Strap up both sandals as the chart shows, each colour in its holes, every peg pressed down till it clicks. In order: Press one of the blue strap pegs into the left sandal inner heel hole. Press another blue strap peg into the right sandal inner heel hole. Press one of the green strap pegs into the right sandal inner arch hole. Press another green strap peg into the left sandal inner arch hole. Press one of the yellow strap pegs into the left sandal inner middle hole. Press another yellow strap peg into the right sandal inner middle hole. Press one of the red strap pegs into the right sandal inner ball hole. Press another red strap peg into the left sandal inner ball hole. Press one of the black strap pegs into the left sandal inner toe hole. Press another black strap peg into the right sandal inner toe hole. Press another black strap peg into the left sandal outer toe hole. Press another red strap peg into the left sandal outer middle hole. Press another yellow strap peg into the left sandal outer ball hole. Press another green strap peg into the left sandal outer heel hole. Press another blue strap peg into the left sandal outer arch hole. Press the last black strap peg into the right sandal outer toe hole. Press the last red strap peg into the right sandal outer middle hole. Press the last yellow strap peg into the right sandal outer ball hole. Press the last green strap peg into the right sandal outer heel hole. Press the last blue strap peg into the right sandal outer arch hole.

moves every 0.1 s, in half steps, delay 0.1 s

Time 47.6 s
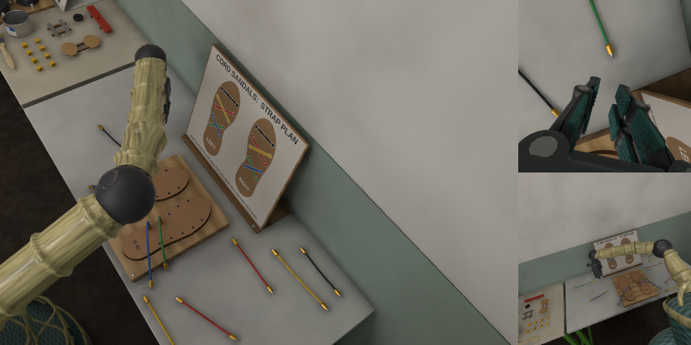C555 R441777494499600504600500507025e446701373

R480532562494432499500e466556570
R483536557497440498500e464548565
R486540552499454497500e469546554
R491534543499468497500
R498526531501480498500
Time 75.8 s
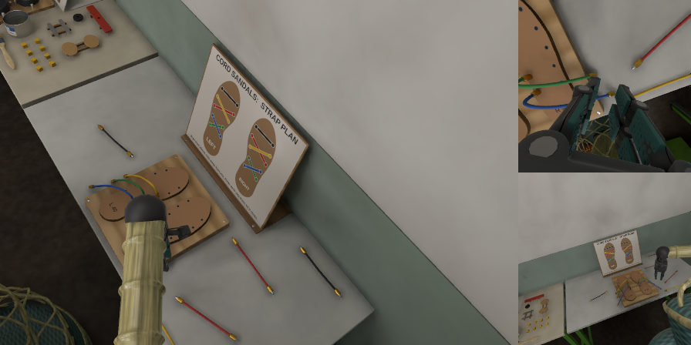C555 R456772363500600501480501402025e458708241

R491544448499572502500e483530450
R489544447500566500500
R490544450500556500500
R491540453500546500500
R492532465499534502500
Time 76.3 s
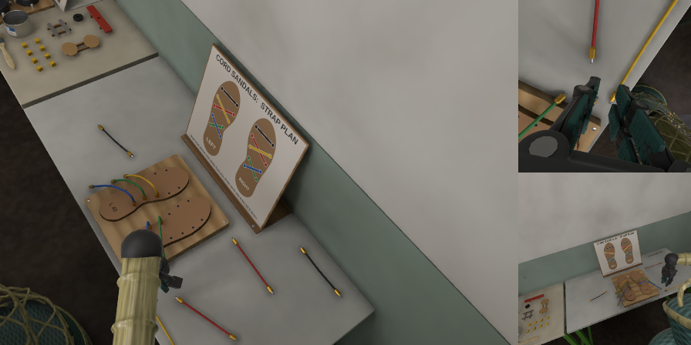C555 R454784349500600501428501431025e453717227

R495520476499520502500
R497510489498508499500
hold
R499500502500500500500
hold
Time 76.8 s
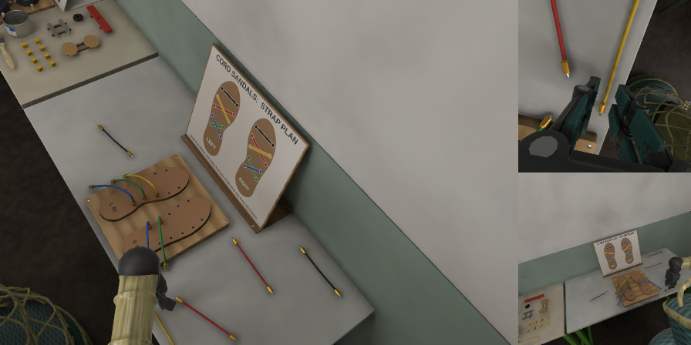C555 R453788344500600500419500441025e451719225

hold
hold
R493514500
R487530502498498499500
R490536501
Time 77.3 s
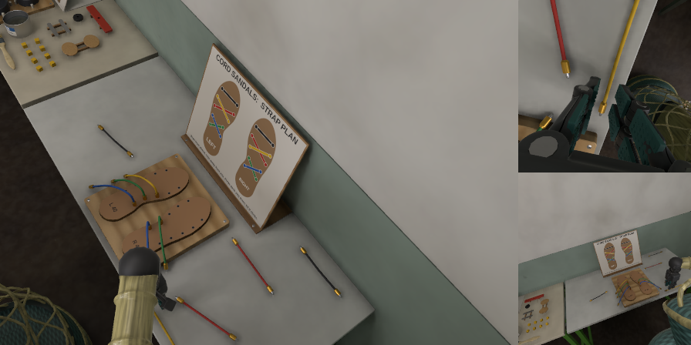C555 R452790344500600500419500441025e452719225

R495532501e507514504
R497524501
R499514502500500500475
R499506502
hold
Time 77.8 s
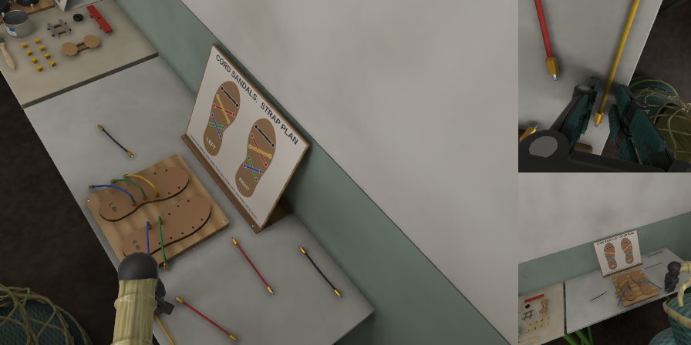C555 R451797345500600500420500441017e453721226

hold
R500496500
R502486501
R503472502498504499500
R505444503494508494500
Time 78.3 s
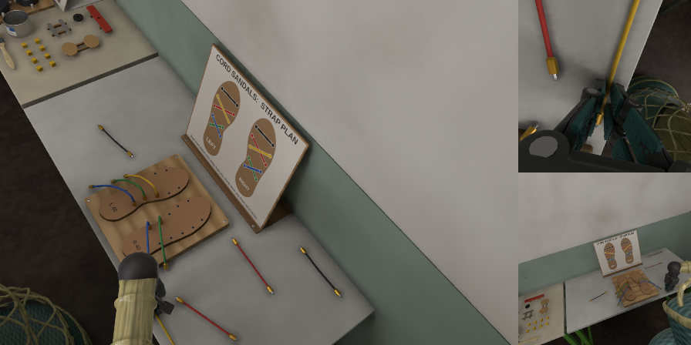C555 R451795345500600500419500441010e453720226

R506416506489508491500
R508390510481510489500e506434541
R514376513476512486500e508418558
R521374519470514485500e507402578
R527380530466518483500e510396598
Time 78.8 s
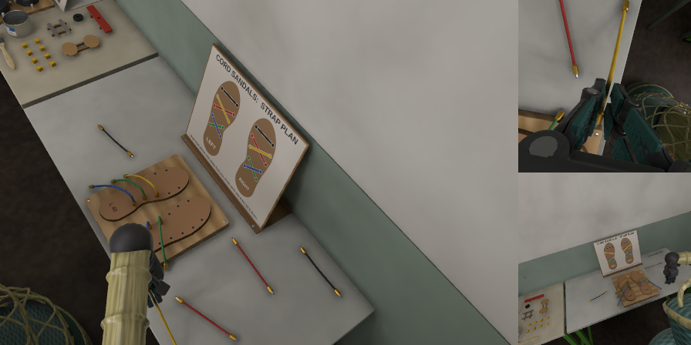C555 R455769346510598485414501449010e454701238

R527404548464518482500e516408623
R525430564462516482500e518416643
R522458573459514483500e513424656
R516478579461512484500e508434665
R512490583462510482500e504450664
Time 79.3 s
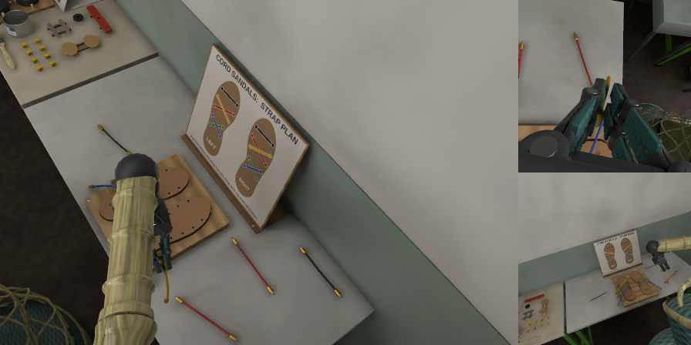C555 R462749361519585451407499463010e457680275

R509500584465508484500e498464659
R510514582469508489500e482464654
R508528581477508491500e463454650
R502546580487506495500e447452645
R495560576495502497500e438456638
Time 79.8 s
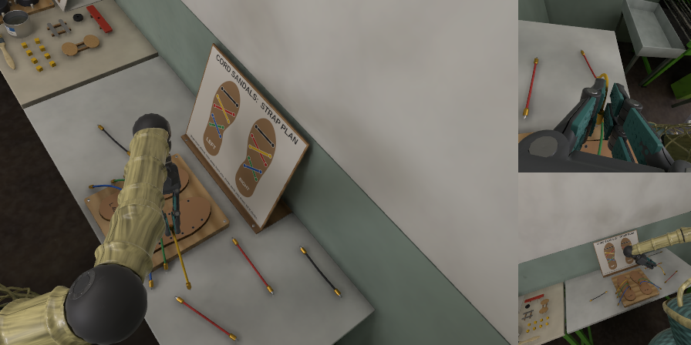C555 R465753383521565427404500472010e450669318

R488570567499500497500e434464628
R481572561503500499500e431470622
R477572556e427476617
R477564547e426484607
R481552537e430490591
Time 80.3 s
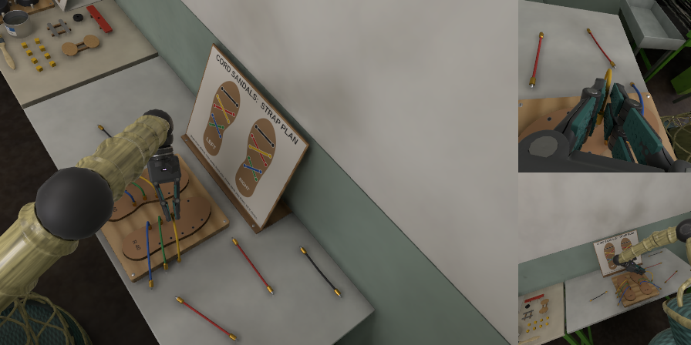C555 R461772400520563425404500474010e431662352

R488536525e447496566
R494524515e467498541
R496512507e483500520
hold
hold
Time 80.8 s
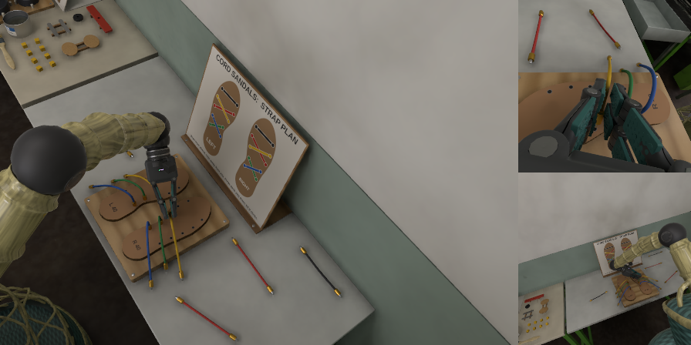C555 R458779405521564426404500473010e423661362

R500500500
hold
hold
R498506503488500497500e470508543
R496510507478500494500e448518576
R496512511482498494500e463518559
